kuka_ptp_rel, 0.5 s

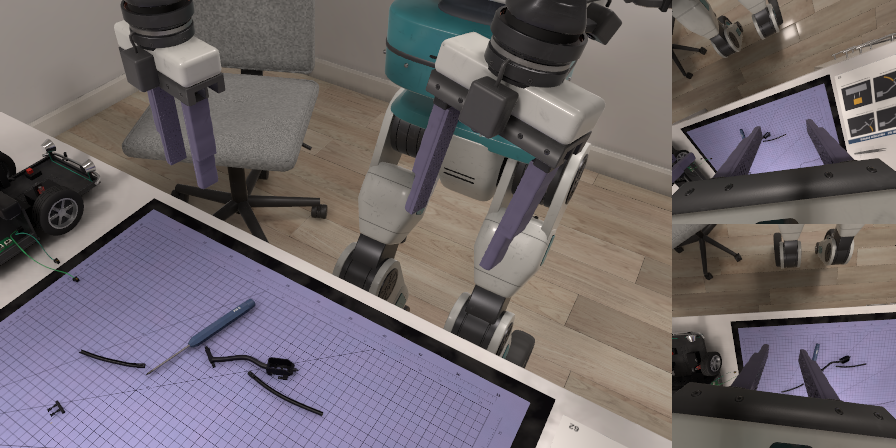R joints 90 37 -81 91 -89 99 -114, 496 -183 171, -1 0 -100, 20 98 0, 55. L joints 109 43 -97 104 -77 82 -132, 474 150 222, 12 -14 -98, 22 97 -11, 82. Torso joints 297. Camera 882 277 601, -62 -40 -68, -55 84 1

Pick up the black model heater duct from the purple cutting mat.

R: PTP_REL {A1 -1.96, A2 -16.70, A3 -2.28, A4 -20.82, A5 -4.12, A6 -4.10, A7 14.32}
R: GRIP(20.2)
L: PTP_REL {A1 -5.03, A2 3.30, A3 1.65, A4 9.94, A5 -10.28, A6 -14.10, A7 -7.46}
L: GRIP(58.7)
